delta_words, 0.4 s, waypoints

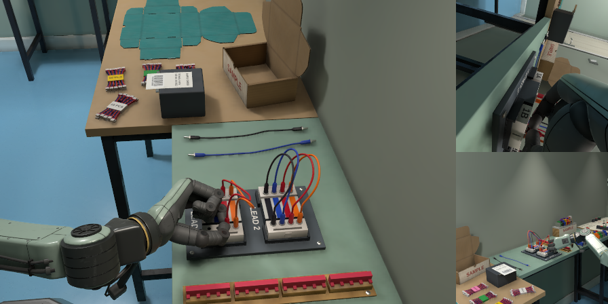R 8 588 518, 92 38 11, -9 -5 99, 0, tips 22 45 129, 25 65 131, 8 54 75, -13 51 67. Base. Camera 633, 0 64 77, 100 -1 0

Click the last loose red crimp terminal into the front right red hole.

R left 1 down 11 away 1 tipleft 1t504519488i504481487m500500500r500500500 B500500500
